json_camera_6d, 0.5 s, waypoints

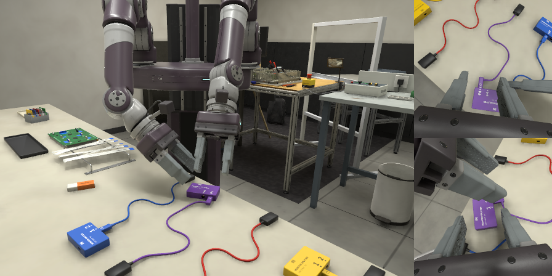R -43 76 683, 72 70 3, -26 31 -91, 60. L 10 64 638, -16 94 -30, -97 -9 25, 50. Camera 344, 1 -95 -31
{"right": {"position": [-0.043, 0.076, 0.683], "rotation": [0.647, -0.646, -0.405, -0.264, 0.308, -0.914], "gripper": 0.060}, "left": {"position": [0.010, 0.064, 0.638], "rotation": [-0.204, -0.328, -0.922, -0.965, -0.090, 0.246], "gripper": 0.050}}

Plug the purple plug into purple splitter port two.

{"right": {"position": [-0.065, 0.034, 0.676], "rotation": [0.644, -0.645, -0.410, -0.265, 0.314, -0.912], "gripper": 0.060}, "left": {"position": [0.010, 0.049, 0.639], "rotation": [-0.206, -0.327, -0.922, -0.965, -0.091, 0.248], "gripper": 0.050}}
